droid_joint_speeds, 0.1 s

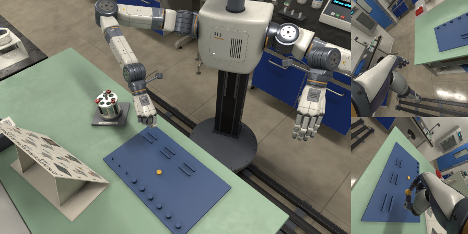R joints 122 61 -134 119 80 -30 8, 520 -216 118, 18 -7 -98, 63 78 6, 6, tips 18 32 106, 18 61 108, 7 45 63, -10 42 56, -22 41 51. L joints 61 78 -33 129 76 -91 44, 448 330 258, 0 0 -100, -100 0 0, 96, tips 15 12 123, 21 -105 124, 4 -107 125, -13 -106 122, -28 -105 102. Torso joints 632. Base. Camera 1176 218 1008, -61 -29 -74, -37 93 -6

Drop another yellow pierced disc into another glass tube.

[-0.37, 0.62, 0.69, -0.20, 1.29, -0.70, -2.16, 1.00, 0.000, 0.000, 0.000, 0.000, 0.000, 0.000, 0.000, 0.000, 0.000, 0.000, 0.000, 0.000, 0.000, 0.000, 0.000, -0.01, 0.02, 0.00, -0.01, 0.01, 0.03, -0.01, 0.00, 0.000, 0.000, 0.000, 0.000, 0.000, 0.000, 0.000, 0.000, 0.000, 0.000, 0.000, 0.000, 0.000, 0.000, 0.000, -0.001, 0.000, 0.000, 0.00]
